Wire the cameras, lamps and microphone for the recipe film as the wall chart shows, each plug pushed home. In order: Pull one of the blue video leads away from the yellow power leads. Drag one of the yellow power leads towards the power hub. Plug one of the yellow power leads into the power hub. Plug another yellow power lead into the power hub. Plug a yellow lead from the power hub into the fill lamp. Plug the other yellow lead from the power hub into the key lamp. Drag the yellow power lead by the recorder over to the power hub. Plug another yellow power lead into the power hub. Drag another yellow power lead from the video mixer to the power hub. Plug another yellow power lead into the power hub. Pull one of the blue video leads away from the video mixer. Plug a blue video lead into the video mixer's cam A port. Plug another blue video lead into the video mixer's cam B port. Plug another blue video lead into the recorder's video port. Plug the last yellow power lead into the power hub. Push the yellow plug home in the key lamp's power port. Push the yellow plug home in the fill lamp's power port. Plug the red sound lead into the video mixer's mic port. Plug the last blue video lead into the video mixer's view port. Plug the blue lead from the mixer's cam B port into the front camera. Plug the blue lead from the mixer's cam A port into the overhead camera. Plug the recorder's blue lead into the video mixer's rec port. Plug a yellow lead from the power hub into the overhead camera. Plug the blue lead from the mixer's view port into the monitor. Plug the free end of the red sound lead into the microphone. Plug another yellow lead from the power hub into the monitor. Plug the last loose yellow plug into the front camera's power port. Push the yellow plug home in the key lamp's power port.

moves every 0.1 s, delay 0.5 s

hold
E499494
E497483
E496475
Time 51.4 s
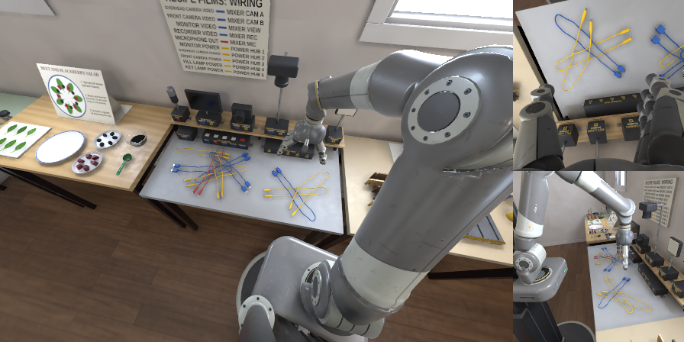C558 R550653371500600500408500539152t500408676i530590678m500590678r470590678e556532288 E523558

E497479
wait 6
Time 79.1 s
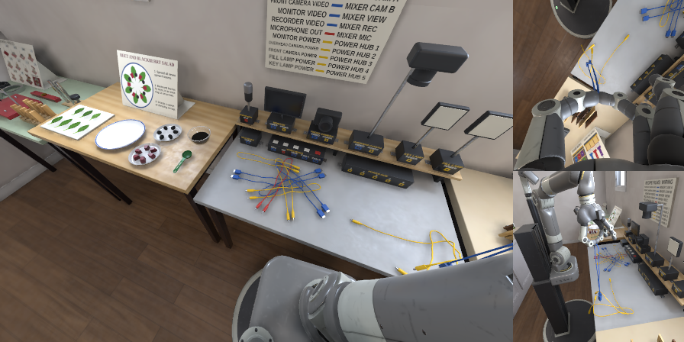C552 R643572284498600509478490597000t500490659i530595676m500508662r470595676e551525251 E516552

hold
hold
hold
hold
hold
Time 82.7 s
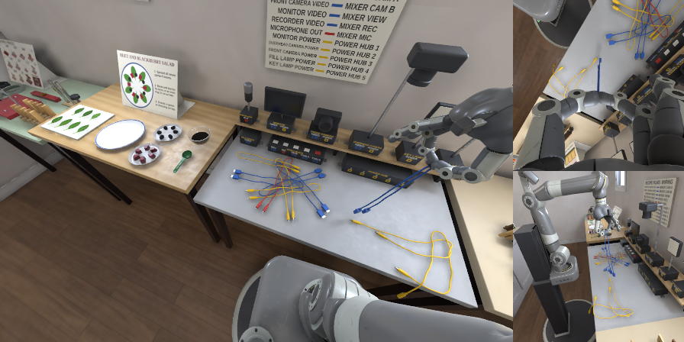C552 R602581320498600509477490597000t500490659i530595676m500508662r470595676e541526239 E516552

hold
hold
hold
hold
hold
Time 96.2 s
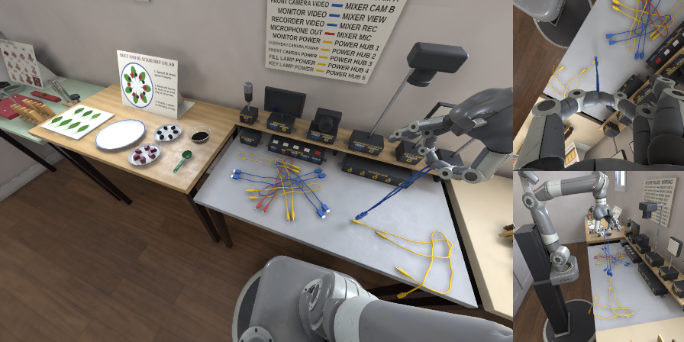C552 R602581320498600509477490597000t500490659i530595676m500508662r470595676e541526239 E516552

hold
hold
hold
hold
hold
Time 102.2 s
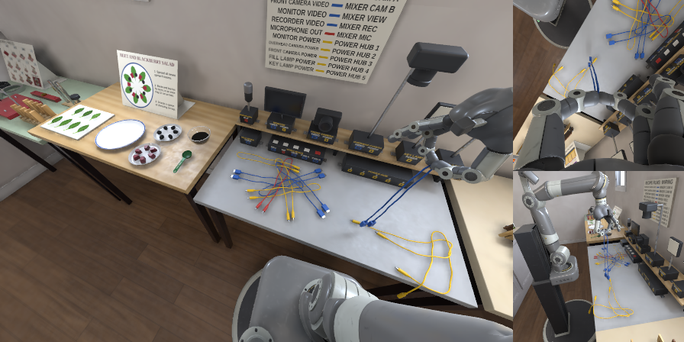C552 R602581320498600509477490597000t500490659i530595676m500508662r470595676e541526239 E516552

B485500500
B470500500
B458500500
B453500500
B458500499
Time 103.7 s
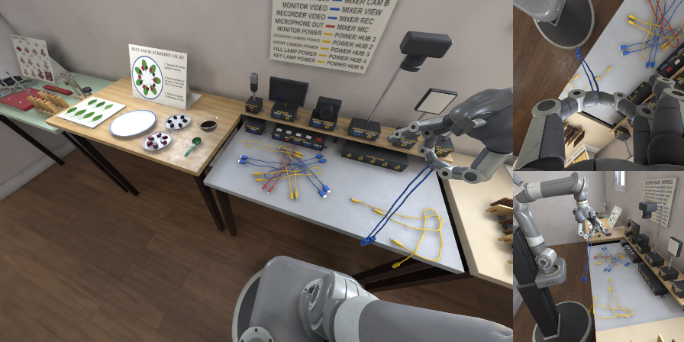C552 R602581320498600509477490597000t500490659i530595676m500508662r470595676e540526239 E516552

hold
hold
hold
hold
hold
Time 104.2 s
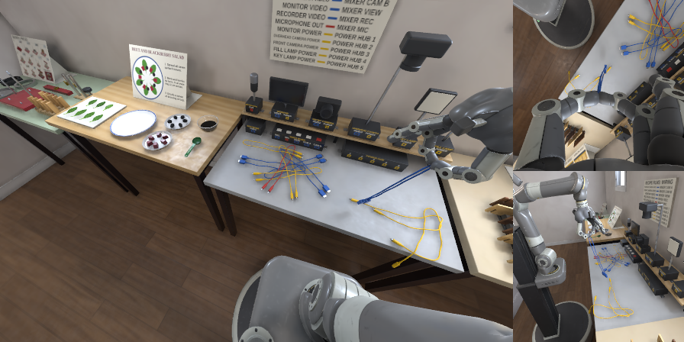C552 R602581320498600509477490597000t500490659i530595676m500508662r470595676e541526239 E516552

hold
hold
hold
hold
hold
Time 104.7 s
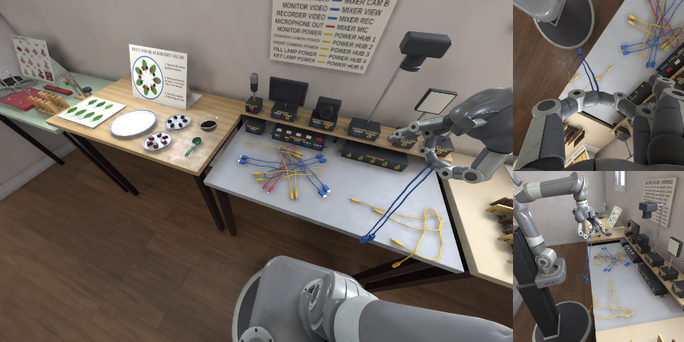C552 R602581320498600509477490597000t500490659i530595676m500508662r470595676e541526239 E516552

hold
hold
hold
hold
hold
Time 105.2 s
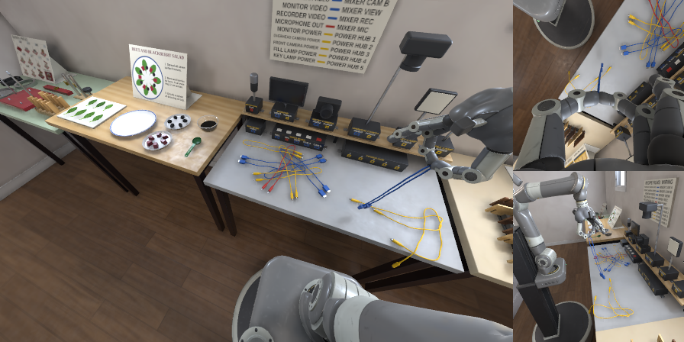C552 R602581320498600509477490597000t500490659i530595676m500508662r470595676e541526239 E516552

hold
hold
hold
hold
hold
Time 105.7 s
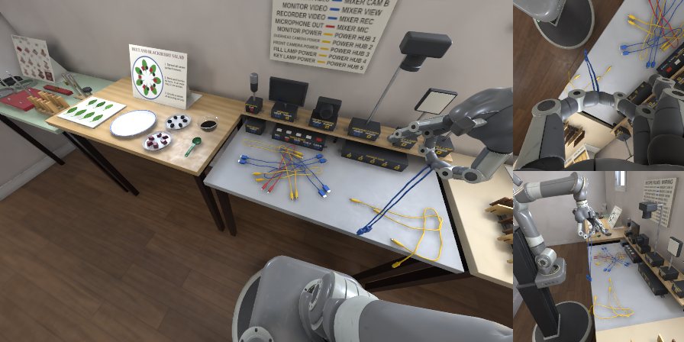C552 R602581320498600509477490597000t500490659i530595676m500508662r470595676e541526239 E516552

hold
hold
hold
hold
hold
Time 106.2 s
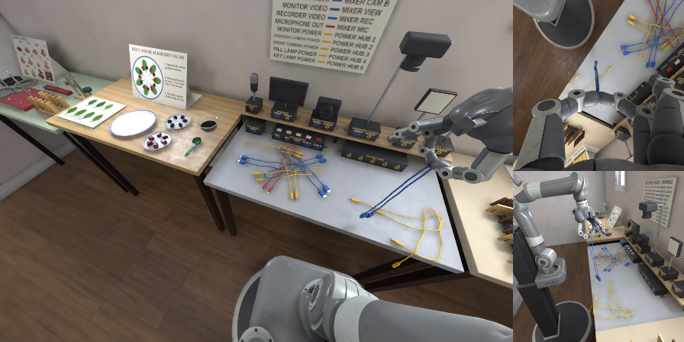C552 R602581320498600509477490597000t500490659i530595676m500508662r470595676e541526239 E516552

R500500500500502500500
R499500500500505500500
R498500500500509500500
R497500501500514500500
R496501502500520500500
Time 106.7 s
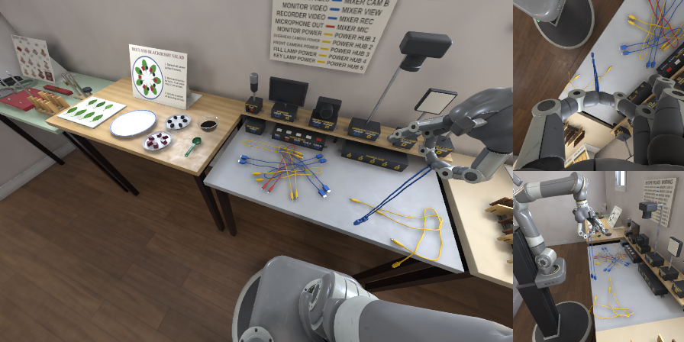C552 R602581320498600509477490597000t500490659i530595676m500508662r470595676e541526239 E516552

R494502502500527500500
R493502503500533500500
R493501503500538500500
R492502504500541500500
R491502504500542500500
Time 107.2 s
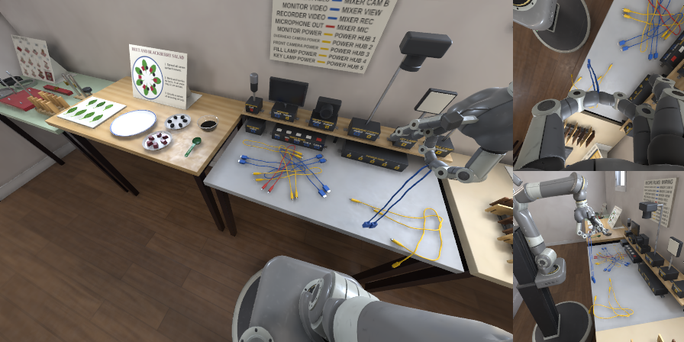C552 R601581321499600510495490599000t500490659i530595676m500508662r470595676e540526239 E516552

R491502504500544500500
R492502504500545500500
R492502504500544501500
R491503504500545501500
R491503505500546501500
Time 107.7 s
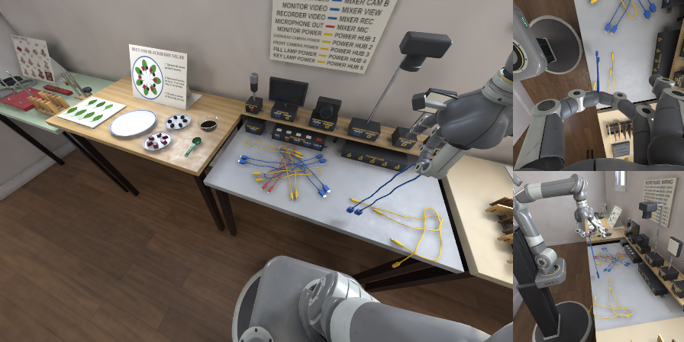C552 R597582322506600507561491579000t500490659i530595676m500508662r470595676e536527239 E516552

R492502505500546500500
R492502504500547500500
R491503504500547501500
R491503504500547501500
R493502505500546500500
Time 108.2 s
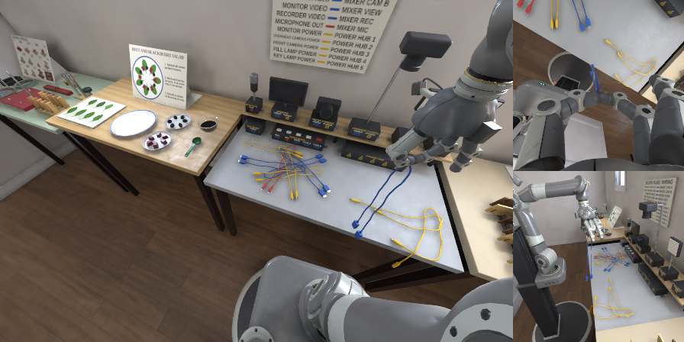C552 R593584324509600500600491504000t500490659i530595676m500508662r470595676e533527242 E516552

R492502504501545500500
R493502503501541500500
R494502503500537500500e496500507
R495502503500531500500
R495501502500525500500
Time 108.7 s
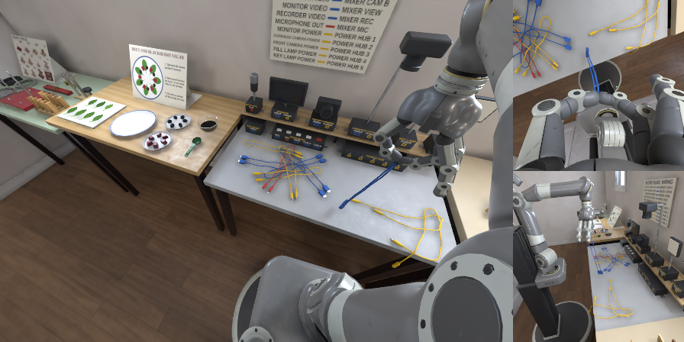C552 R588585327505600493564492423000t500490659i530595676m500507662r470595676e533526247 E516552

R496500501500518500500
R499500501501512500500
R499501501501507500500
R499501500500503500500
R500502503
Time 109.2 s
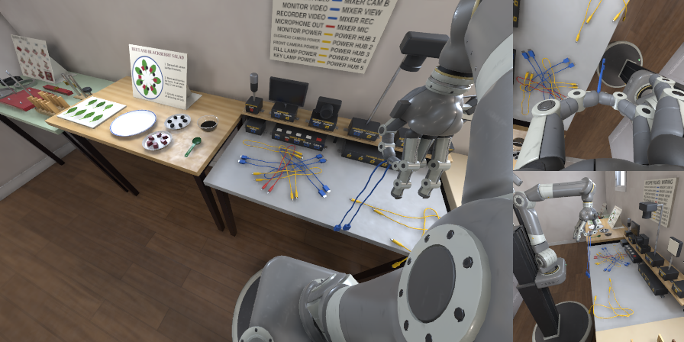C552 R584586328500600492498492400000t500490659i530595676m500507662r470595676e532526250 E516552

R502504507500500500500
R505512518
R508522531
R511530542
R513533547
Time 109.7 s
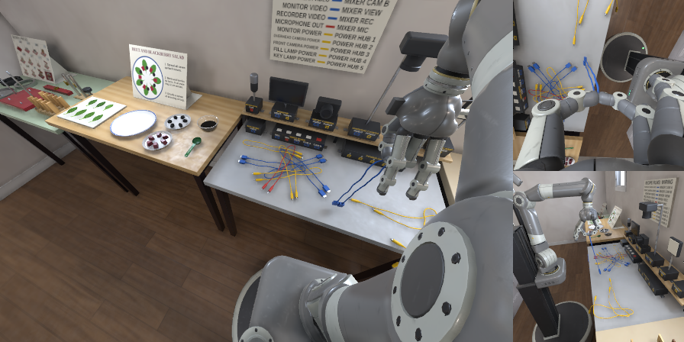C552 R583587329499600493480493402000t500490659i530595676m500507662r470595676e532526251 E516552

R513534548
R513535549
R511535547
R511536543
R510537538502501499500
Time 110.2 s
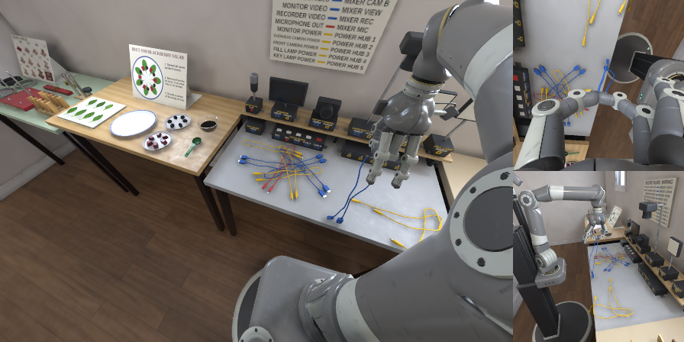C552 R588599347498600492480492402000t500490659i530595676m500507662r470595676e550525262 E516552

R509539533
R508543531e525519527
R509547532
R510548534502500500500
R509549535
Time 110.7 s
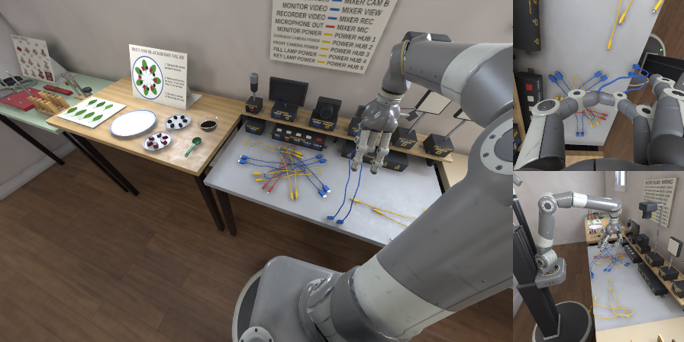C552 R594617370498600492480492402000t500490659i530595676m500507662r470595676e570531279 E516552

R509549534502499499500
R509550534e516534533
R509548533e515537532
R509546532
R508539527
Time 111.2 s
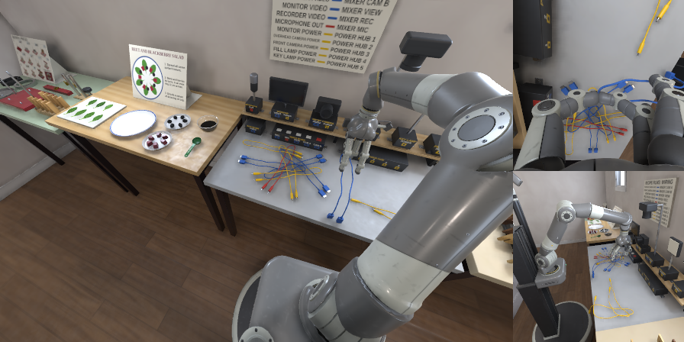C552 R599645390498600493479492402000t500490659i530595676m500507662r470595676e586547302 E516552

R506530522
R504518514
R503509506
R501503502
hold
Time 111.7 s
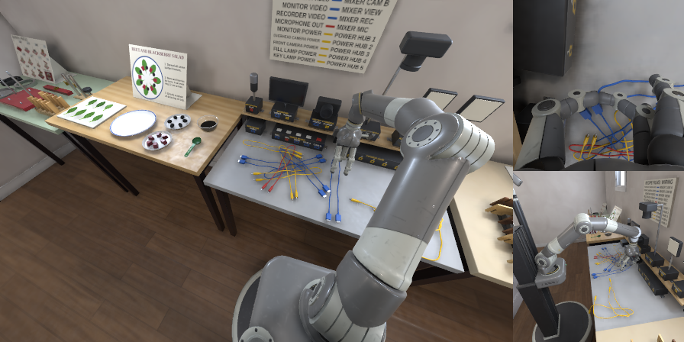C552 R603669406498600493480493402000t500490659i530595676m500507662r470595676e592564317 E516552

R501502501
hold
hold
R501501500502500500500
Rt500518485i500503499m500471476r500502499
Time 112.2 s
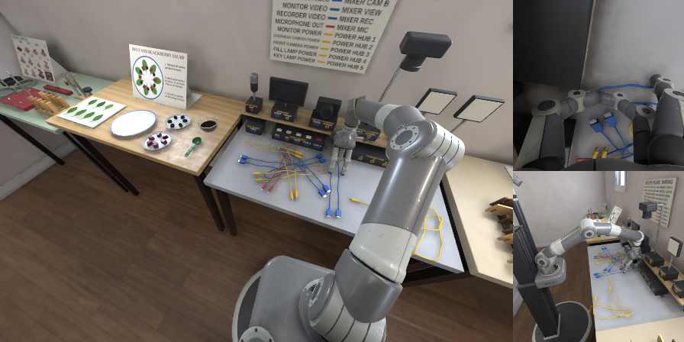C552 R604675411499600493480493402000t500490659i530596675m500507662r470597675e592573324 E516552

Rt500504493i500506497m500489489r500510495
Rt500491498i500519489m500508497r500515492
Rt500487500i500523485m500513499r500523485
R500500500t500487500i500521486m500516500r500518487
Rt500492500i500513489m500510501r500514489
Rt500497500i500506495m500503500r500507494
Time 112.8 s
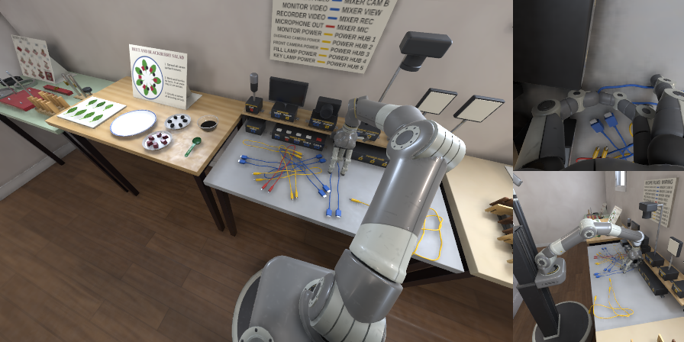C552 R604675412498600494480493402000t500490659i530598675m500507662r470598675e592573324 E516552

Ri500502498
R500495498i500504496
R499488496i500502498
R498478493i500503497
R498470490e498482487
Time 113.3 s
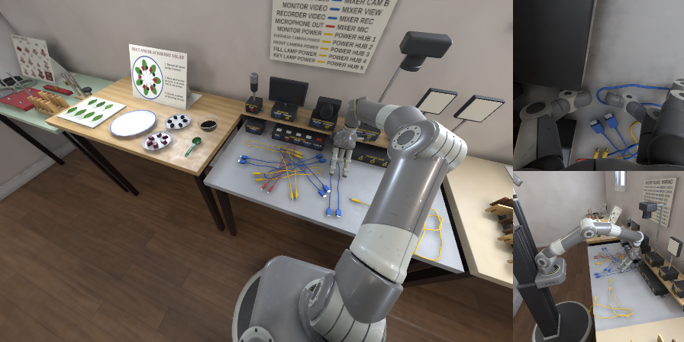C552 R604676411499600495480494402021t500477658i530622659m500521660r470623658e592572324 E516552

R498471491e498484488
R499478493e498488491
R499488497
R500496499
hold
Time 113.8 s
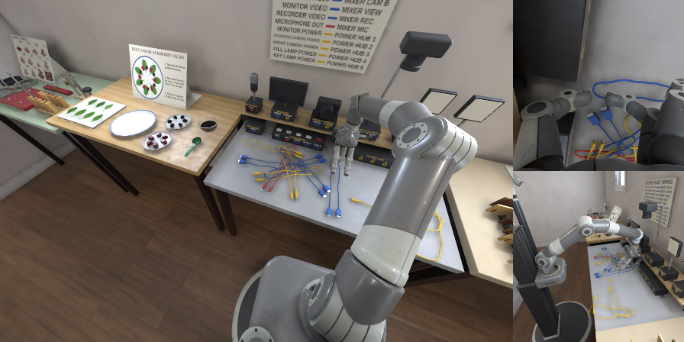C552 R603669409499600495480495402020t500478658i530622659m500521660r470625657e592568321 E516552

hold
R500499499t500501500i500502498m500499500
R501498498500499500500t500502499m500497499r500499501
R502497496500495500500t500509496i500499501m500487494r500495505
R503497493500491500500t500502499i500502498m500497499r500499501
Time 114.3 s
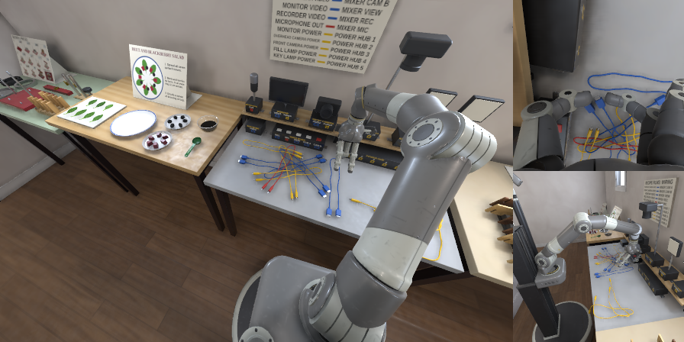C552 R603661407499600495480495402020t500477658i530623659m500521660r470625657e591563317 E516552

R506498488500487500500t500509496i500500499m500487494r500495504
R509498483499481500500t500499502i500503497m500504504r500502498
R511499476499473500500t500503499i500502498m500495499r500499501
R514500471500467500500t500497502i500505496m500507504r500504497e511487476
R517500465499462500500e513486471
R519499461499458500500i500505496e511484468
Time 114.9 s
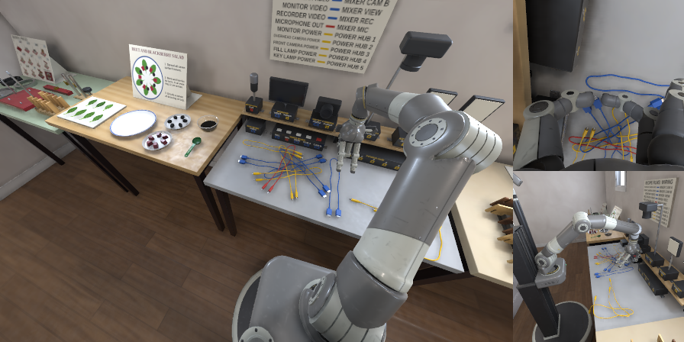C552 R604660405499600495487495401007t500482656i530621660m500513656r470622659e591561315 E516552

R520499458499454500500i500504496e509483464
R521500456499451500500t500499501m500501501e508484462
R521500457499452499500e507485461
R520500458499453499500i500501499e506487460
R519499459499455500500e504489461
